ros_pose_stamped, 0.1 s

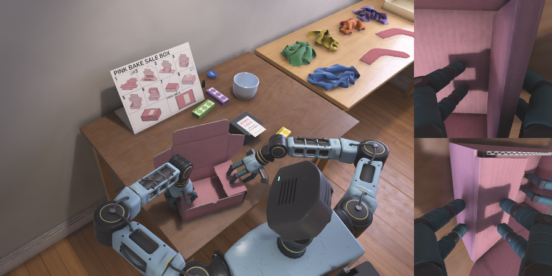R 449 -104 79, 18 55 -81, -4 83 56, 42, tips 19 -29 131, 19 29 131, -19 27 131, -19 -29 131. L 466 117 17, 1 -2 -100, 4 100 -2, 42, tips 18 29 131, 19 -29 131, -19 -29 131, -19 29 131. Base. Camera -149 364 1093, 60 -32 -73, -41 -91 7
right_pose: {position: {x: 0.4487, y: -0.1041, z: 0.0795}, orientation: {x: 0.006, y: 0.952, z: 0.292, w: 0.095}}
right_gripper: {position: 0.0422}
right_thumb: {thumb_x: 0.0187, thumb_y: -0.0292, thumb_z: 0.1307}
right_index: {index_x: 0.0186, index_y: 0.0292, index_z: 0.1312}
right_middle: {middle_x: -0.0186, middle_y: 0.0274, middle_z: 0.1307}
right_ring: {ring_x: -0.0186, ring_y: -0.0295, ring_z: 0.1308}
left_pose: {position: {x: 0.4662, y: 0.1172, z: 0.0166}, orientation: {x: 0.022, y: 1.000, z: -0.012, w: 0.005}}
left_gripper: {position: 0.0424}
left_thumb: {thumb_x: 0.0185, thumb_y: 0.0295, thumb_z: 0.1310}
left_index: {index_x: 0.0186, index_y: -0.0292, index_z: 0.1308}
left_middle: {middle_x: -0.0186, middle_y: -0.0287, middle_z: 0.1310}
left_ring: {ring_x: -0.0186, ring_y: 0.0294, ring_z: 0.1308}
base: {forward: 0.0000, left: 0.0000, turn_left: 0.000}

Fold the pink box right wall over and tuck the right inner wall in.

right_pose: {position: {x: 0.4514, y: -0.0948, z: 0.0706}, orientation: {x: -0.001, y: 0.963, z: 0.195, w: 0.189}}
right_gripper: {position: 0.0402}
right_thumb: {thumb_x: 0.0187, thumb_y: -0.0279, thumb_z: 0.1306}
right_index: {index_x: 0.0186, index_y: 0.0273, index_z: 0.1308}
right_middle: {middle_x: -0.0186, middle_y: 0.0276, middle_z: 0.1307}
right_ring: {ring_x: -0.0186, ring_y: -0.0286, ring_z: 0.1305}
left_pose: {position: {x: 0.4656, y: 0.1156, z: 0.0075}, orientation: {x: 0.021, y: 1.000, z: -0.002, w: 0.008}}
left_gripper: {position: 0.0637}
left_thumb: {thumb_x: 0.0184, thumb_y: 0.0293, thumb_z: 0.1310}
left_index: {index_x: 0.0186, index_y: -0.0511, index_z: 0.1325}
left_middle: {middle_x: -0.0186, middle_y: -0.0298, middle_z: 0.1315}
left_ring: {ring_x: -0.0186, ring_y: 0.0286, ring_z: 0.1301}
base: {forward: 0.0000, left: 0.0001, turn_left: 0.001}
